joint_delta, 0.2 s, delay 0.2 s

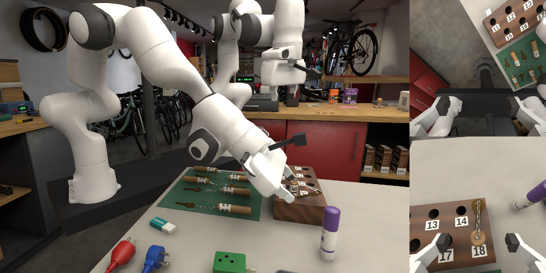R joints 6 32 17 122 3 -20 -14, 705 -105 75, 66 34 -67, 45 -89 0, 80. L joints 21 -5 5 119 0 66 26, 533 125 252, 0 0 -100, 0 -100 0, 80. Camera 960 -568 326, -74 62 -26, 64 76 -2

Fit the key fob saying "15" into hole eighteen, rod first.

R492482506514498504503500 L500500500500500500500500
